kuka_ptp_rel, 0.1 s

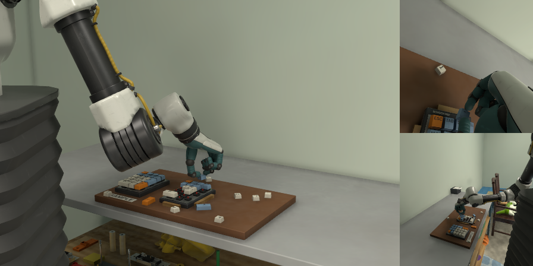R joints -11 25 100 -7 -68 59, 371 -435 60, 0 0 -100, 66 -75 0, 4, tips 17 31 106, 18 58 108, 6 44 73, -10 40 65, -21 39 58. Torso joints 447. Base. Camera -940 -506 485, 97 6 -22, 6 -100 -1

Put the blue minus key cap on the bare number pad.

PTP_REL {A1 -3.86, A2 3.27, A3 1.40, A4 3.05, A5 4.73, A6 -1.68}
GRIP(3.1)
